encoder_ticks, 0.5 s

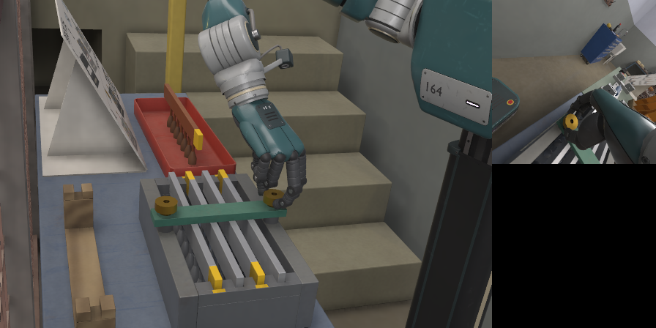R joints 116 42 -128 114 -46 38 124, 422 -32 121, 0 0 -100, -13 99 0, 23, tips 16 27 124, 25 66 125, 6 65 125, -10 43 56, -22 42 51. Torso joints 665. Base. Camera 968 572 549, -57 -70 -43, -80 59 10
3372,2528,590,3349,1524,2480,3460,23,16,27,124,25,66,125,6,65,125,-10,43,56,-22,42,51,665,0,0,2048

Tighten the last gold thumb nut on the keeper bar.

3430,2528,520,3401,1474,2371,3600,9,18,47,118,22,53,121,6,54,120,-10,43,56,-22,42,51,665,0,0,2048
